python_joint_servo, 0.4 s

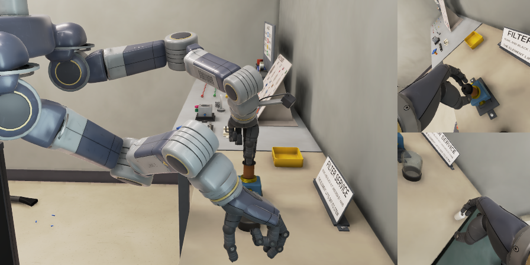R joints -35 58 75 106 -25 -98 -66, 504 -257 79, 0 0 -100, 97 26 0, 52, tips 15 13 124, 24 80 125, 6 80 125, -10 40 66, -21 39 60. L joints 7 97 -102 67 77 -110 137, 546 109 122, 0 0 -100, -16 -99 0, 31, tips 16 -24 124, 24 -70 125, 6 -70 126, -10 -40 62, -22 -40 55. Torso joints 576. Base. Camera 401 -905 491, 2 96 -28, 100 -2 -1
right.servo_j([-0.610, 1.007, 1.308, 1.842, -0.429, -1.715, -1.158])
right.gripper.move(0.052)
right.move_thumb(0.015, 0.013, 0.124)
right.move_index(0.024, 0.080, 0.125)
right.move_middle(0.006, 0.080, 0.125)
right.move_ring(-0.010, 0.040, 0.066)
right.move_little(-0.021, 0.039, 0.060)
left.servo_j([0.115, 1.696, -1.783, 1.170, 1.342, -1.914, 2.399])
left.gripper.move(0.031)
left.move_thumb(0.016, -0.024, 0.124)
left.move_index(0.024, -0.070, 0.125)
left.move_middle(0.006, -0.070, 0.126)
left.move_ring(-0.010, -0.040, 0.062)
left.move_little(-0.022, -0.040, 0.055)
torso.move(0.576)
base.move(0.000, 0.000, 0.000)

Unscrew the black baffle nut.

right.move_index(0.024, 0.081, 0.125)
left.servo_j([0.120, 1.695, -1.783, 1.174, 1.340, -1.912, 2.396])
left.move_thumb(0.015, -0.023, 0.124)
left.move_middle(0.006, -0.070, 0.125)
left.move_ring(-0.010, -0.041, 0.066)
left.move_little(-0.022, -0.040, 0.059)
